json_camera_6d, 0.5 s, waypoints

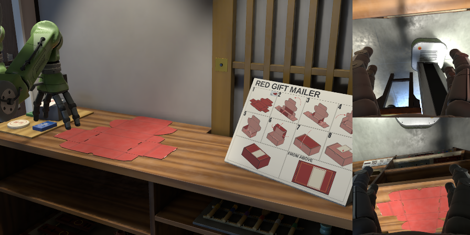R -370 7 1269, 1 95 31, -82 -16 55, 126, tips 18 -74 147, 18 74 147, -18 74 147, -18 -74 147. L -618 -47 1447, 1 95 31, 82 16 -55, 126, tips 18 74 147, 18 -74 147, -18 -74 147, -18 74 147. Base. Camera 572, -2 -95 -31
{"right": {"position": [-0.370, 0.007, 1.269], "rotation": [-0.570, 0.259, -0.780, -0.821, -0.163, 0.546], "gripper": 0.126, "thumb": [0.018, -0.074, 0.147], "index": [0.018, 0.074, 0.147], "middle": [-0.018, 0.074, 0.147], "ring": [-0.018, -0.074, 0.147]}, "left": {"position": [-0.618, -0.047, 1.447], "rotation": [0.570, -0.260, 0.779, 0.821, 0.164, -0.546], "gripper": 0.126, "thumb": [0.018, 0.074, 0.147], "index": [0.018, -0.074, 0.147], "middle": [-0.018, -0.074, 0.147], "ring": [-0.018, 0.074, 0.147]}, "base": [0.000, 0.000, 0.000]}

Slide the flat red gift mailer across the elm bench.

{"right": {"position": [-0.369, 0.007, 1.269], "rotation": [-0.570, 0.258, -0.780, -0.821, -0.164, 0.546], "gripper": 0.126, "thumb": [0.018, -0.074, 0.147], "index": [0.018, 0.074, 0.147], "middle": [-0.018, 0.074, 0.147], "ring": [-0.018, -0.074, 0.147]}, "left": {"position": [-0.617, -0.046, 1.447], "rotation": [0.571, -0.259, 0.779, 0.821, 0.165, -0.547], "gripper": 0.126, "thumb": [0.018, 0.074, 0.147], "index": [0.018, -0.074, 0.147], "middle": [-0.018, -0.074, 0.147], "ring": [-0.018, 0.074, 0.147]}, "base": [0.055, -0.081, 0.099]}
